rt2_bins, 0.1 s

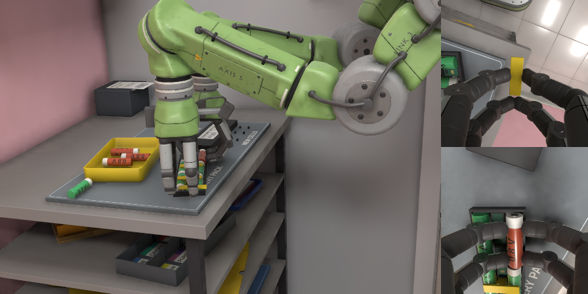R 427 -73 18, 8 2 -100, -97 -22 -8, 11, tips 18 -13 129, 18 14 130, -18 14 130, -18 -13 129. L 393 166 63, 0 0 -100, -23 97 0, 7, tips 18 13 146, 18 -10 146, -18 -5 146, -18 5 145. Base. Camera 117 1002 425, 23 -92 -32, -97 -23 -5

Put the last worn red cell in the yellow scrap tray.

0 128 128 129 128 132 128 255 128 129 128 128 128 128 128 128 128 128 129 127 128 128 128 128 128 128 255 128 128 128 128 128 128 128 128 128 128 128 128 128 128 128
